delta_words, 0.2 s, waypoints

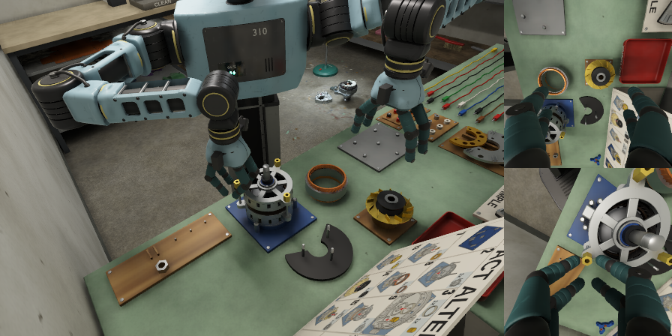R -82 486 509, -1 100 0, 92 0 -38, 21, tips 18 -18 130, 19 18 130, -19 13 129, -19 -13 129. L 233 391 524, 0 100 0, 59 0 -81, 110, tips 19 63 131, 19 -63 131, -19 -63 131, -19 63 132. Base. Camera 611, -6 65 76, 100 9 0

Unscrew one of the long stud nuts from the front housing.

R left 8 down 1 away 7 cw 34 open 5t500498501i500503500m500507501r500493501 L right 0 tipaway 0 close 1t500501500i500499500m500499500r500501500 B500500500
